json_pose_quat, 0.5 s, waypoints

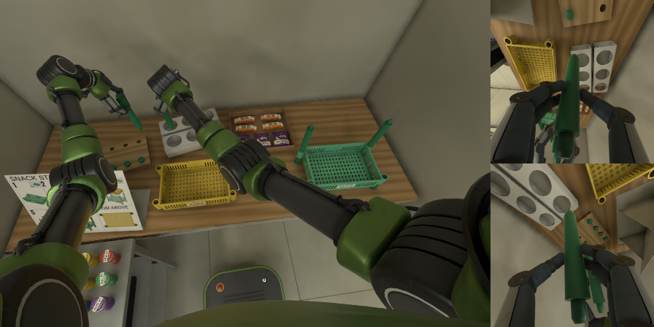R 749 210 357, 22 45 -87, -90 43 0, 17, tips 0 -17 143, 12 19 146, -12 16 146. L 765 353 358, -1 -35 -94, 100 -3 0, 17, tips 0 16 144, 12 -18 146, -12 -18 146. Base. Camera 97 -9 975, 50 -7 -86, -14 -99 0
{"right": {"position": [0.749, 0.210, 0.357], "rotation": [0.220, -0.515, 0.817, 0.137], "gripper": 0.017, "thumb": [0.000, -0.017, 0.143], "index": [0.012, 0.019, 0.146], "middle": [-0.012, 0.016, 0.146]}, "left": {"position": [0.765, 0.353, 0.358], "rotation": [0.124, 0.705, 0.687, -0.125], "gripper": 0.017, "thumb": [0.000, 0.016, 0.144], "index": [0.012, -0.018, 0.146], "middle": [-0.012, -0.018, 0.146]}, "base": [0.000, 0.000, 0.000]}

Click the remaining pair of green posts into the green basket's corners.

{"right": {"position": [0.755, 0.212, 0.353], "rotation": [0.218, -0.514, 0.818, 0.137], "gripper": 0.002, "thumb": [0.000, 0.019, 0.121], "index": [0.012, -0.017, 0.126], "middle": [-0.012, -0.018, 0.127]}, "left": {"position": [0.771, 0.354, 0.354], "rotation": [0.124, 0.705, 0.687, -0.127], "gripper": 0.002, "thumb": [0.000, -0.011, 0.130], "index": [0.012, 0.005, 0.136], "middle": [-0.012, 0.008, 0.134]}, "base": [-0.010, -0.001, -0.016]}
